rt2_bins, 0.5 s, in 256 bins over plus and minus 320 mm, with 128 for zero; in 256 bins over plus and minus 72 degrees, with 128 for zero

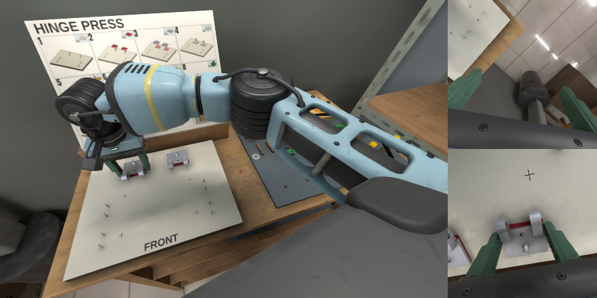R 549 79 38, 0 0 -100, 11 99 0, 61. L 399 308 242, -1 0 -100, -42 91 0, 110. Base. Head -25 48. Camera 199 -33 419, 61 -28 -74, -42 -91 0

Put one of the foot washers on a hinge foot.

0 128 128 133 128 128 128 94 128 128 128 128 128 128 0 128 128 128 128 128
